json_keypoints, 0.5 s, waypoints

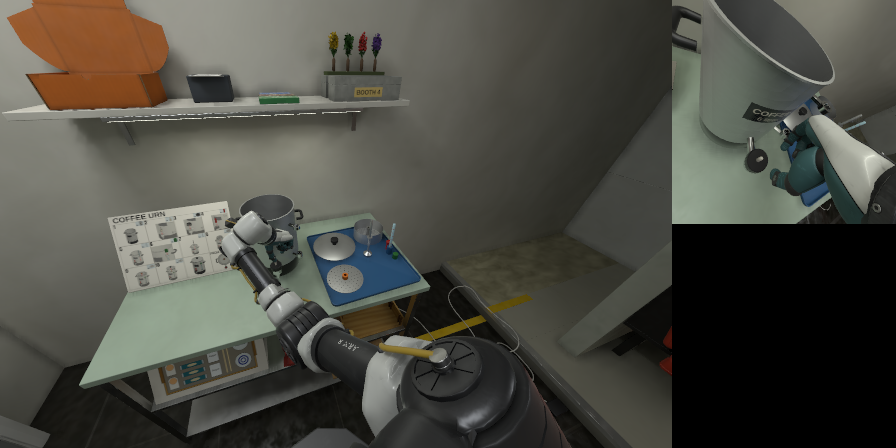R 615 -352 192, 1 2 -100, 39 -92 -1, 18, tips 15 23 124, 15 70 125, 7 44 74, -10 40 66, -21 39 59. Base. Head -46 35. Camera 62 -66 747, 56 -59 -58, -72 -69 1
{"arm": {"points": [613.9, -354.2, 312.1, 607.9, -334.6, 192.3, 622.7, -370.0, 192.0], "thumb": [15.3, 23.2, 124.1], "index": [15.4, 69.9, 125.1], "middle": [6.5, 43.6, 74.0], "ring": [-9.5, 40.4, 65.8], "little": [-21.0, 39.1, 59.1]}, "base": [0.0, 0.0, 0.000], "head": [-0.803, 0.603]}

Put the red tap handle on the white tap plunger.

{"arm": {"points": [547.2, -391.6, 309.6, 536.3, -369.5, 190.6, 562.7, -397.5, 189.2], "thumb": [15.4, 23.4, 124.0], "index": [14.8, 70.3, 125.6], "middle": [6.5, 43.6, 74.1], "little": [-20.8, 39.0, 59.1]}, "base": [0.0, -0.1, 0.000], "head": [-0.802, 0.604]}
